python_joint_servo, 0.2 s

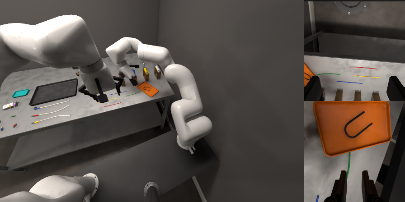R joints -2 55 59 57 -43 117 115, 561 -128 95, -36 -32 -88, -86 -25 44, 22. L joints 37 -16 9 105 3 91 -134, 317 42 291, 0 0 -100, 0 100 0, 89. Camera -34 -29 647, 55 -23 -81, -39 -92 0
right.servo_j([-0.034, 0.953, 1.030, 0.991, -0.758, 2.040, 2.010])
right.gripper.move(0.022)
left.servo_j([0.640, -0.286, 0.162, 1.830, 0.046, 1.592, -2.345])
left.gripper.move(0.089)

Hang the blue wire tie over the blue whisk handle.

right.servo_j([-0.089, 0.903, 1.063, 1.104, -0.704, 1.891, 2.163])
